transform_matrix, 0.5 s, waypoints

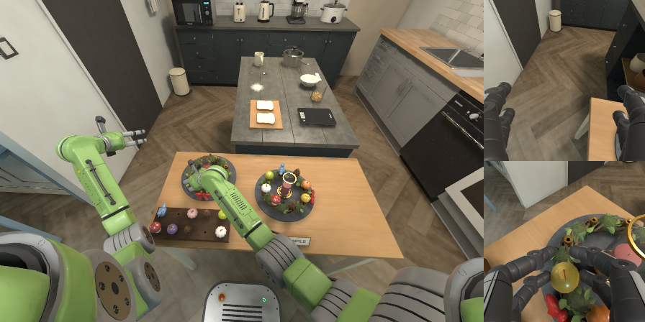R 550 250 920, 45 54 -71, 77 -64 0, 16, tips 18 -18 144, 18 14 144, -18 25 146, -18 -25 146. L 630 520 1089, 80 15 -58, 18 -98 0, 126, tips 18 74 147, 18 -74 147, -18 -74 147, -18 74 147. Base. Head 3 50. Camera 110 7 1600, 63 3 -77, 5 -100 0
right matrix: 0.452 0.771 0.449 0.550 0.551 -0.637 0.539 0.250 0.702 0.004 -0.713 0.920; gripper: 0.016; thumb: 0.018 -0.018 0.144; index: 0.018 0.014 0.144; middle: -0.018 0.025 0.146; ring: -0.018 -0.025 0.146
left matrix: 0.566 0.183 0.804 0.630 0.107 -0.983 0.149 0.520 0.817 0.001 -0.576 1.089; gripper: 0.126; thumb: 0.018 0.074 0.147; index: 0.018 -0.074 0.147; middle: -0.018 -0.074 0.147; ring: -0.018 0.074 0.147
base: 0.000 0.000 0.000
head: 0.050 0.881

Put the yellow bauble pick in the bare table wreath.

right matrix: 0.451 0.771 0.449 0.550 0.551 -0.637 0.539 0.250 0.702 0.004 -0.712 0.908; gripper: 0.015; index: 0.018 0.014 0.143; middle: -0.018 0.014 0.143; ring: -0.018 -0.014 0.143
left matrix: 0.568 0.179 0.803 0.631 0.103 -0.984 0.146 0.521 0.816 -0.001 -0.577 1.089
